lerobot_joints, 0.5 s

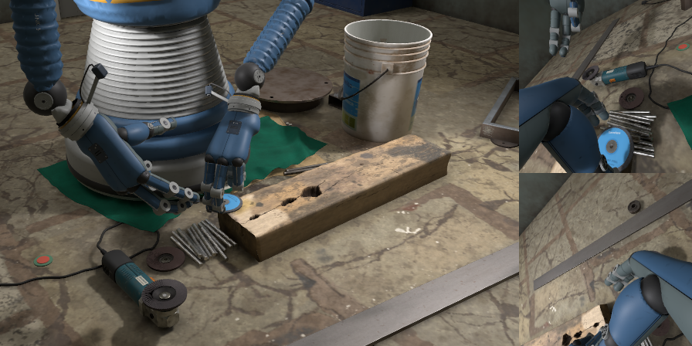R joints 84 24 1 80 -88 46 123, 581 -266 335, -9 92 -37, 70 -21 -68, 154, tips 27 -18 196, 42 167 198, 11 168 199, -18 64 107. L joints 36 16 85 69 -164 -24 37, 472 -67 131, 0 0 -100, -59 81 0, 111, tips 27 -5 199, 41 -142 200, 11 -142 200, -18 -65 107. Torso joints 17. Camera 1627 -858 976, -68 54 -49, 61 79 1
{"right_j1.pos": 83.8, "right_j2.pos": 23.5, "right_j3.pos": 1.4, "right_j4.pos": 79.6, "right_j5.pos": -88.2, "right_j6.pos": 45.7, "right_j7.pos": 123.4, "right_grip.pos": 100, "right_thumb_x.pos": 26.6, "right_thumb_y.pos": -17.6, "right_thumb_z.pos": 196.3, "right_index_x.pos": 41.7, "right_index_y.pos": 167.0, "right_index_z.pos": 198.3, "right_middle_x.pos": 11.2, "right_middle_y.pos": 168.2, "right_middle_z.pos": 199.1, "right_ring_x.pos": -18.5, "right_ring_y.pos": 64.2, "right_ring_z.pos": 106.7, "left_j1.pos": 35.8, "left_j2.pos": 15.5, "left_j3.pos": 85.0, "left_j4.pos": 69.2, "left_j5.pos": -163.6, "left_j6.pos": -24.3, "left_j7.pos": 36.6, "left_grip.pos": 73, "left_thumb_x.pos": 26.5, "left_thumb_y.pos": -5.0, "left_thumb_z.pos": 198.5, "left_index_x.pos": 41.2, "left_index_y.pos": -142.4, "left_index_z.pos": 199.7, "left_middle_x.pos": 11.3, "left_middle_y.pos": -142.2, "left_middle_z.pos": 199.5, "left_ring_x.pos": -18.5, "left_ring_y.pos": -64.8, "left_ring_z.pos": 106.9, "t1.pos": 16.9}

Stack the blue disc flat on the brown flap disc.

{"right_j1.pos": 83.8, "right_j2.pos": 23.5, "right_j3.pos": 1.4, "right_j4.pos": 79.6, "right_j5.pos": -88.3, "right_j6.pos": 45.8, "right_j7.pos": 123.5, "right_grip.pos": 100, "right_thumb_x.pos": 27.1, "right_thumb_y.pos": -17.8, "right_thumb_z.pos": 196.7, "right_index_x.pos": 41.8, "right_index_y.pos": 167.7, "right_index_z.pos": 198.4, "right_middle_x.pos": 11.1, "right_middle_y.pos": 168.1, "right_middle_z.pos": 199.1, "right_ring_x.pos": -18.4, "right_ring_y.pos": 64.1, "right_ring_z.pos": 106.4, "left_j1.pos": 34.4, "left_j2.pos": 13.6, "left_j3.pos": 85.2, "left_j4.pos": 64.1, "left_j5.pos": -164.7, "left_j6.pos": -21.1, "left_j7.pos": 36.5, "left_grip.pos": 70, "left_thumb_x.pos": 26.5, "left_thumb_y.pos": -7.1, "left_thumb_z.pos": 197.5, "left_index_x.pos": 41.3, "left_index_y.pos": -141.9, "left_index_z.pos": 199.8, "left_middle_x.pos": 11.3, "left_middle_y.pos": -141.2, "left_middle_z.pos": 199.5, "left_ring_x.pos": -18.4, "left_ring_y.pos": -64.8, "left_ring_z.pos": 106.4, "t1.pos": 16.9}
